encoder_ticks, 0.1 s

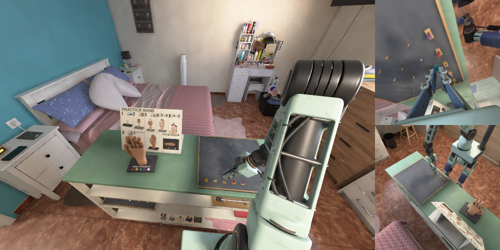R joints 18 36 -11 127 58 40 22, 389 -48 869, 10 44 -89, -98 21 -1, 10. Torso joints 398. Base. Camera 5 142 1544, 76 6 -65, 8 -100 0
2251,2463,1926,3498,2706,2498,2303,10,398,0,0,2048

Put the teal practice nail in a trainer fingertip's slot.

2210,2443,1922,3520,2690,2457,2321,9,398,0,0,2048
